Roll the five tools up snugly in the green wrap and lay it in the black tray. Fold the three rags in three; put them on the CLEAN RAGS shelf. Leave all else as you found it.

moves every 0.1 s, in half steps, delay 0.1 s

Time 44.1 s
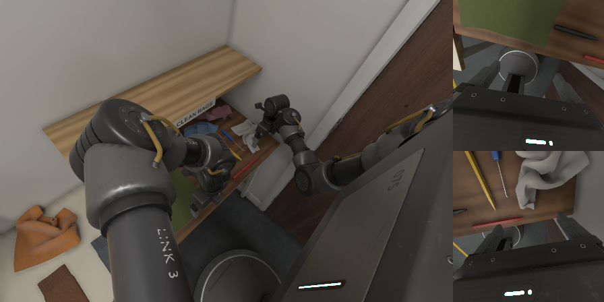C556 R563694400500600500568500574110e587647326 L503681315500600500568500574110e469566291

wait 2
L504500500500496498500
L508500499502492498500
L512502499502486496500
L518502498501480492500
L522502498501474490500
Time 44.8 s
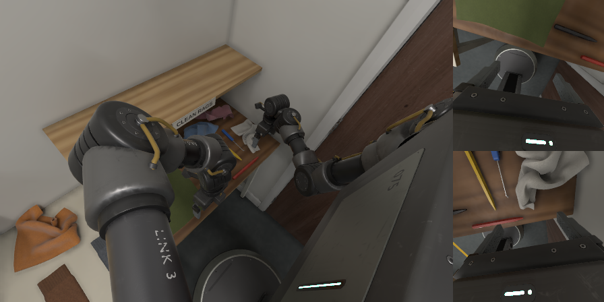C556 R563694400500600500568500574110e587647326 L505681315502600501562498578110e468567290

L526502499501468488500
L530502499501460488500
L532500501501456486500
L534498502500450484500
L536498502500444480500
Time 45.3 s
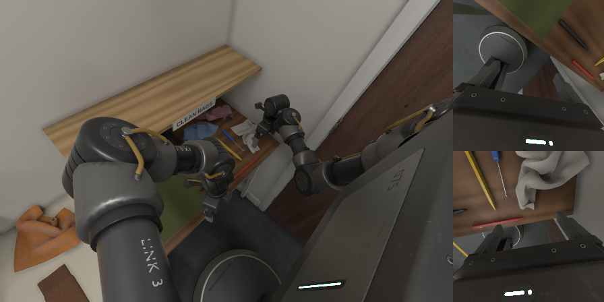C556 R563694400500600500568500573110e587647326 L512681315512599504534492594110e464572287

L538496502498438478500
L537492504496434476500
L535490508493428475500
L533488511491424473500
L529486511489420471500
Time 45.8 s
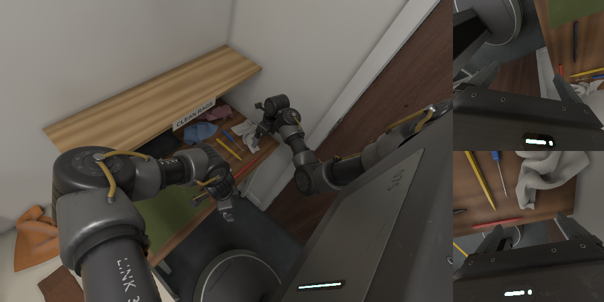C556 R563694400500600500568500573110e587647326 L523679316529595513469497595110e456583279

L522484514487416469500
L516482514484412465500
L508480515482410464500
L500480518480406462500
L492480519478404460500
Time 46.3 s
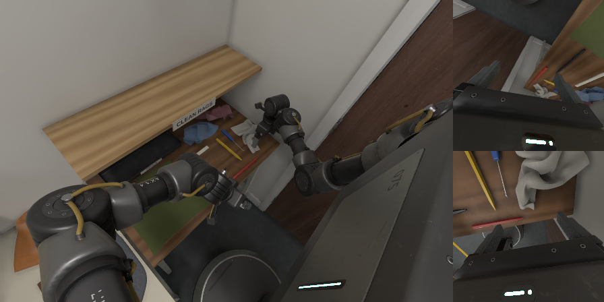C556 R563694400500600500568500573110e587647326 L526675320540588525418523552110e450593270

L482482518476402458500
L471484515473402456500
L461486512471400455500
L451488511471400453500
L443490508473400453500
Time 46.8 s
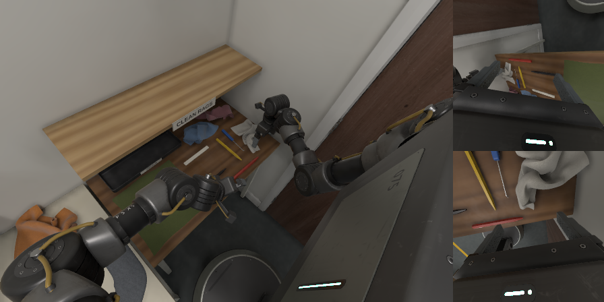C556 R563694400500600500568500573110e587647326 L519671324542580542424557468110e444605255

L434492503473400453500
L429494495475402450500e492544418
L423498490475402450500e495542416
L416502485477404450500e496534418
L409504479479402452500
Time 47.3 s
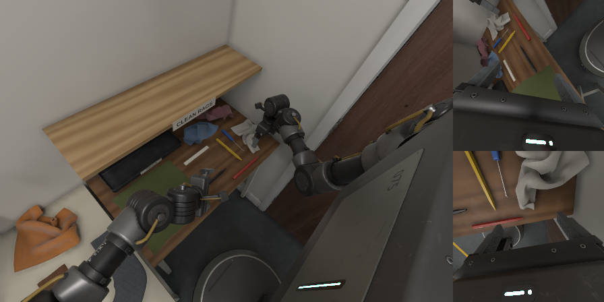C556 R563694400500600500568500573110e587647326 L502669323532576557504559419110e441616235

L407506471481404452500
L410506467483410453500
L408508461485412455500
L409508457490414459500
L410508451492416461500
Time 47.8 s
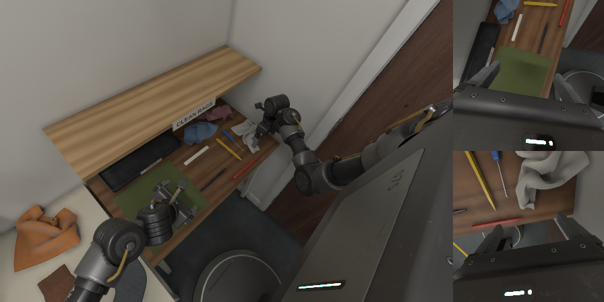C556 R563694400500600500568500573110e587647326 L478671315513576564581529449110e440621216

L414506449494420464500
L418504448495424466500
L422504448497430470500
L426502447499434472500
L432502449502438476500
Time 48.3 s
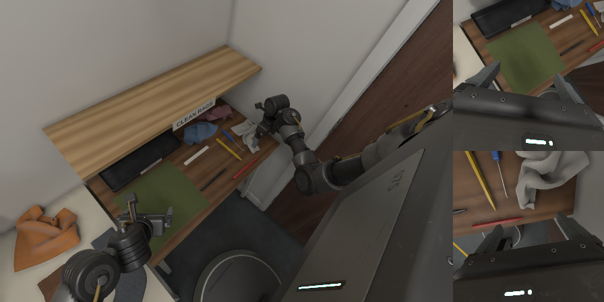C556 R563694400500600500568500573110e587647326 L455672301492578562598496517110e440621196

L439500450502442478500
L445500451502448482500
L451498457504454483500
L456496462505460485500
L462498466503466488500
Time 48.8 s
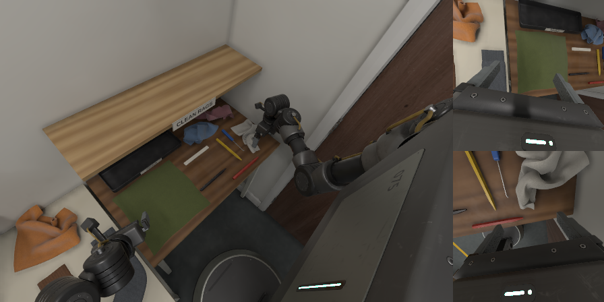C556 R563694400500600500568500573110e587647326 L443672291480579558582481554110e441620187

L469496471503472492500
L475498476503476494500
L482498482502482496500
L489498489502488498500
L495498494
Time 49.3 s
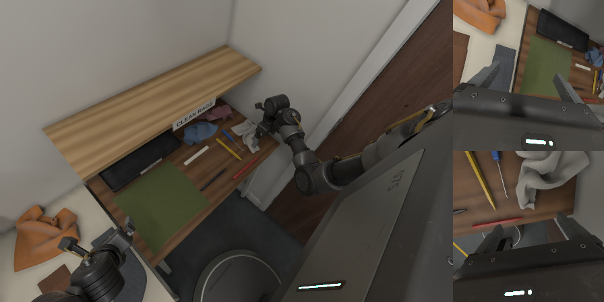C556 R563694400500600500568500573110e587647326 L436672284473579555567475570110e442619182

hold
hold
hold
R485496495502494504495
R469492489505488510486
R448488483510482515500
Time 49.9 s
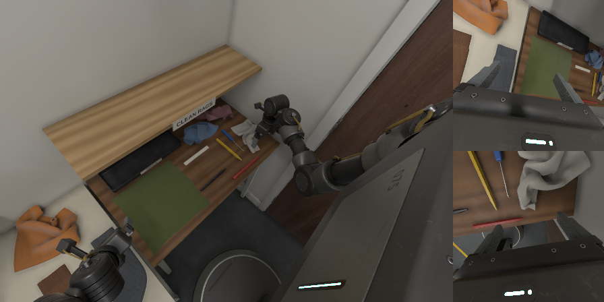C556 R560694399497600502565501576105e585648324 L436671284472579555566474571110e442618181

R433486479512478519481
R425486476512474521500
R423484476512474521491
R423484476512474521500 L500500500
R429486479512476521500
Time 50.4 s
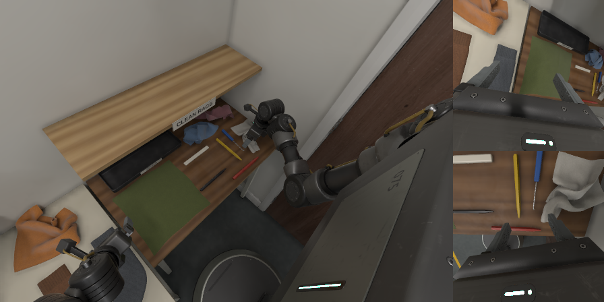C556 R542690393479597509547502588077e574647314 L436671284472579555566474571110e442619181

R454492487507484513500
Re493500487
hold
Re512504499
R502500500500500500500
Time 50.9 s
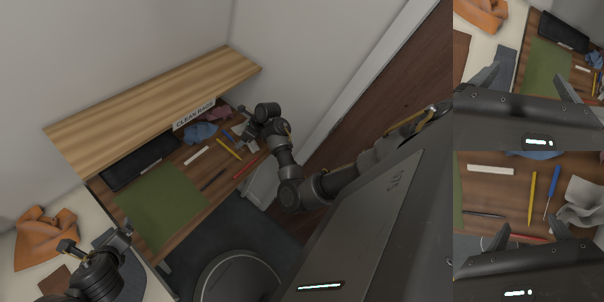C556 R536689392472596511541501591077e570647311 L436672284472579555566474571110e442619181

Re513502505
hold
Re512502515
L500500500
Re508500519
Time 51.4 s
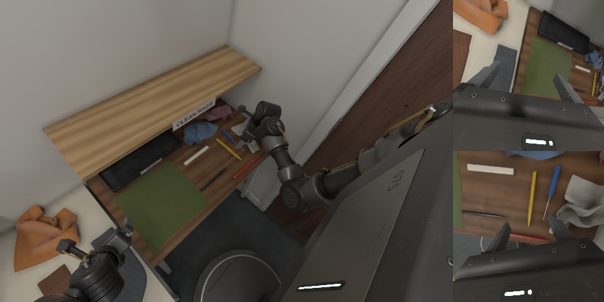C556 R536689391472595511540501591077e573647312 L436672284472579555566474571110e442618181

Re504498524
Re503496526
R492498497500498502491e496496519
R469494489505488510500e467492491
R448490483508482515482e442488468
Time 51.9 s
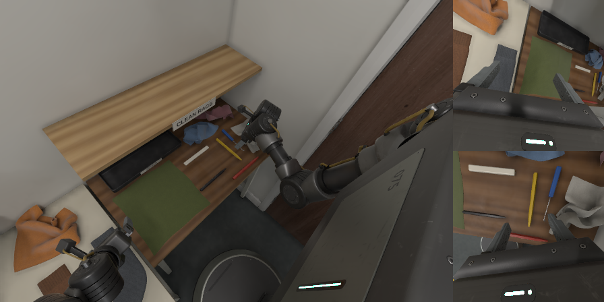C556 R534688391469594511538501593071e571646316 L436672284472579555566474571110e442619181

R456490486507486511500e451488471
R479494494
hold
hold
hold
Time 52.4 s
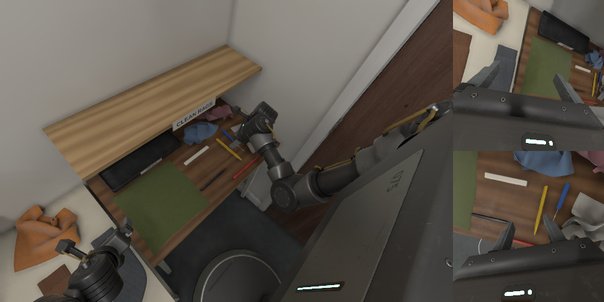C556 R528687389464592512532500595059e565645312 L435672284472579555566474571110e442618181

hold
R500500498
R500506498e498504498 L500506498
R500518500e498516498 L500518500e504522502
R500534500e498532498 L502534500e504538502
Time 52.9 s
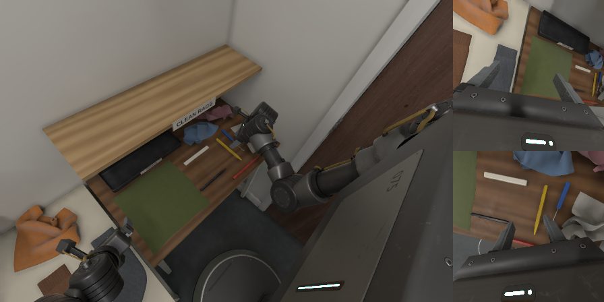C556 R528688389464592512532500595059e565645312 L435672284472579555566474571110e442619181

R500548500e494542497 L500548502e504548500
R500556500e489542495 L500554500e504550500
R498550500e494542497 L500552500e502548500
R500546500e498544498 L500548500e502546500
R502542500e502544500 L500542500e500544500
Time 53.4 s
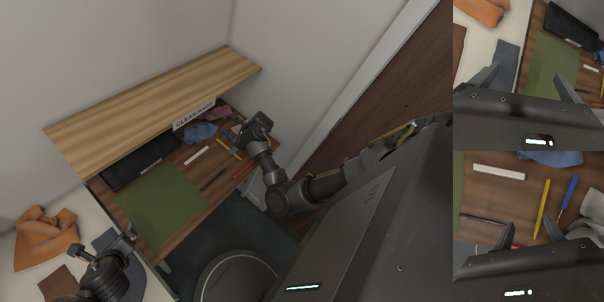C556 R528700389464592512532500595059e563654311 L435685284472579555566474571110e443630180

R502540500e504544502 L502538500e498542500
R500530500e513548507 L502528500e492538503
hold
hold
hold
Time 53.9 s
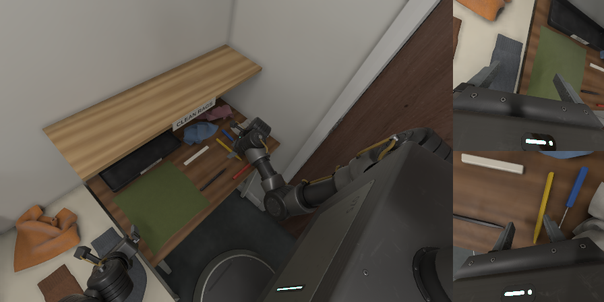C556 R528707389464592512532500595059e565665312 L436691284472579555566474571110e442639181

hold
L500502500
hold
hold
Re497498508
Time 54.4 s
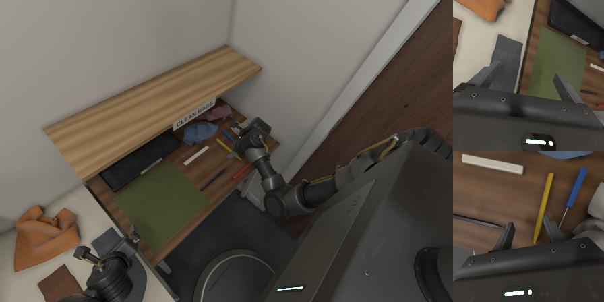C556 R528707389464592512532500595059e565665312 L435692284472579555566474571110e442639181

hold
Re494496519
R498500500500496500500
R492500499500490504500
R490500497500488504500
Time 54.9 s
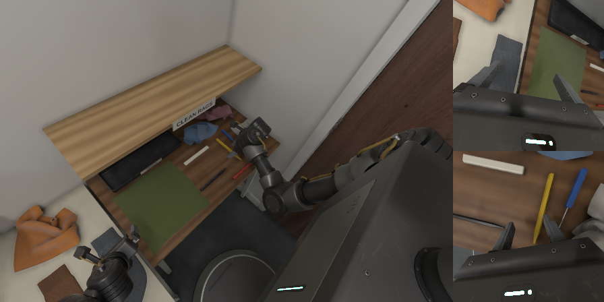C556 R528707389463592512530500595059e564664315 L435692284472579555566474571110e442639181

Re487494511
hold
Re494494521
R500500500500498500497
R488498499501486506500
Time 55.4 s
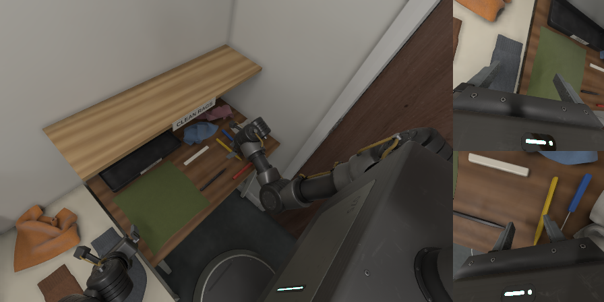C556 R527707389461592511526500597059e561663317 L435691284472579555566474571110e442639181

R477500494501474510500
R471498493503468512500e466484505
R469496493503468512496e471484513
R469496493503468514500e476484517
R471496493503466514500e477486514
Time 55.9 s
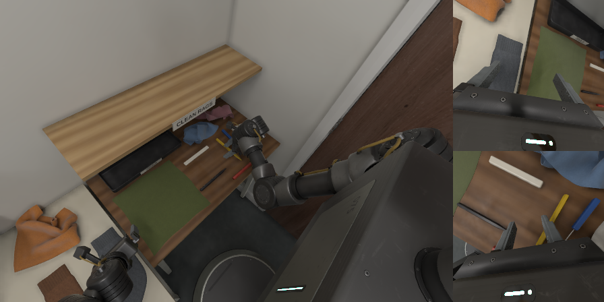C556 R521706388452588502503499600052e555659319 L435692284472579555566474571110e442639181

R471498493503466512500
R469498493503466512495
R467498493503466512500
R467498493501468512500
R465500494501466510500
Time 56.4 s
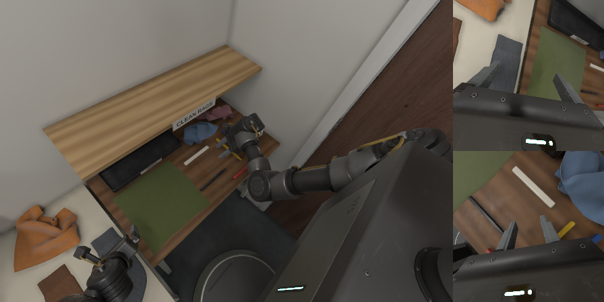C556 R512706386443581487471495596047e549655323 L435692284472579555566474571110e442639181

R465502496501466510496
R461504494501466510500
R459506494499466508497e480478524
R455510495498466504500e481476530
R451512495498466502500e482472538
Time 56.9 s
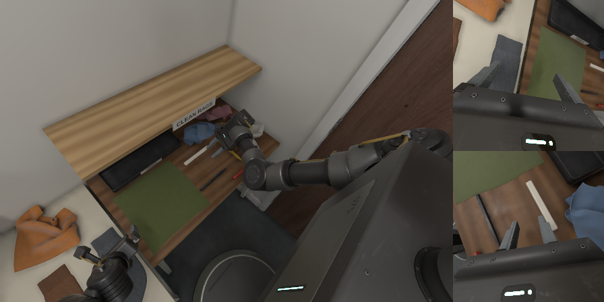C556 R502708384444577470444492583040e544649330 L435691284472579555566474571110e442639181

R455512497498470502500e484470542
R462512498498474500500
R472508497498480500500
R482504498498488500497
R492502499500494502500
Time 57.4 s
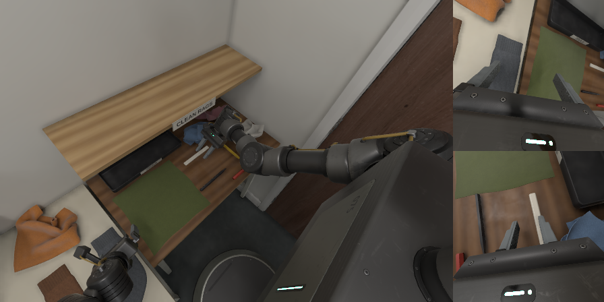C556 R493710384451576457429493570040e542643339 L435692284472579555566474571110e442639181

hold
hold
hold
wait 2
R494504505498500498500
R487508509498500496500
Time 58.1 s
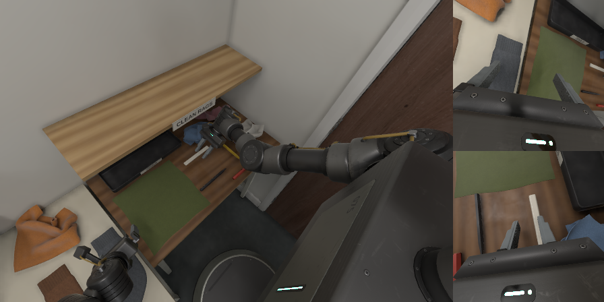C556 R492711384452576457428493569037e541642341 L435691284472579555566474571110e442639181

R483510514497498494500
R485510512498498496500 L500500500
R489512507498500496500
R492514503
R494510501
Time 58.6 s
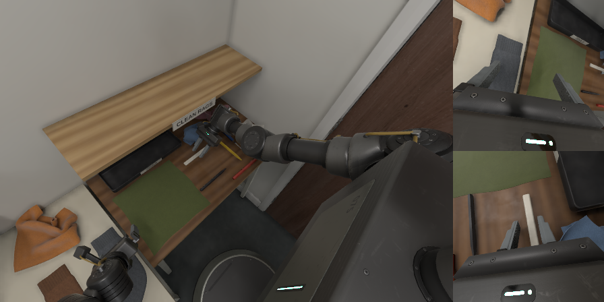C556 R489713386455577454427497568037e542636349 L435692284472579555566474571110e442639181

hold
R500500502500500500500
hold
hold
hold
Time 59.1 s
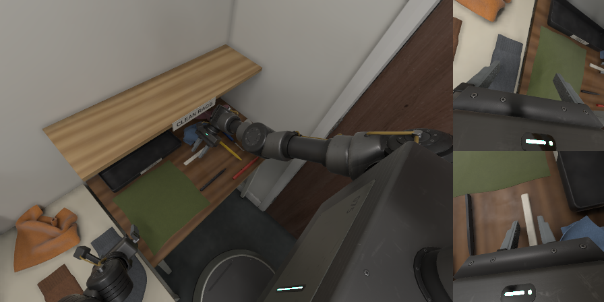C556 R489714386455577454427497568037e542635351 L435691284472579555566474571110e442639181

R500502498
R500504498
R500506500
R500506502
R500506500
R502506500
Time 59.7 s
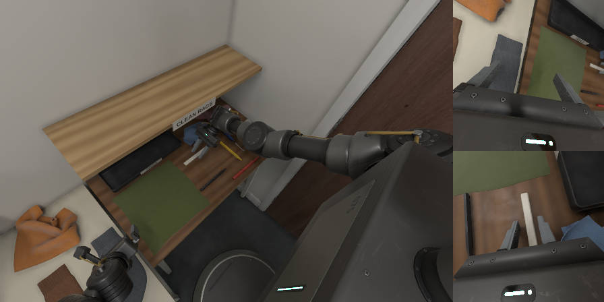C556 R488715386455577454427498568037e543635352 L435691284472579555566474571110e442639181

R502506500
R500506500
R500508500
R500506502
R500506502
